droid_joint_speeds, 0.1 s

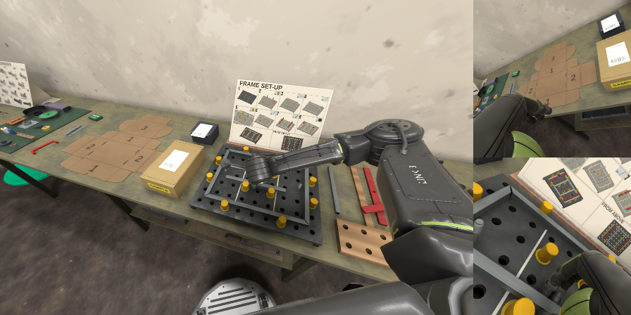R joints 89 36 -110 118 45 -87 117, 458 -152 877, 0 0 -100, 89 -45 0, 13, tips 15 30 124, 24 59 126, 6 59 126, -10 40 66, -21 39 60. L joints 74 108 -34 120 104 -86 20, 303 432 1179, 0 0 -100, -100 0 0, 96, tips 15 12 123, 21 -106 124, 4 -106 125, -13 -107 122, -28 -104 102. Torso joints 419. Base. Head -10 45. Camera 101 -13 1390, 70 -12 -71, -18 -98 0

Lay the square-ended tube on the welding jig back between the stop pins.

[0.00, 0.00, 0.00, 0.00, 0.00, 0.00, 0.00, 1.00, 0.005, 0.059, -0.021, -0.005, -0.027, -0.008, -0.002, -0.029, -0.012, 0.000, 0.000, -0.010, 0.003, 0.000, -0.015, 0.00, 0.00, 0.00, 0.00, 0.00, 0.00, 0.00, 0.00, 0.000, 0.000, 0.000, 0.000, 0.000, 0.000, 0.000, 0.000, 0.000, 0.000, 0.000, 0.000, 0.000, 0.000, 0.000, 0.000, 0.000, 0.000, 0.00, 0.00, 0.00]
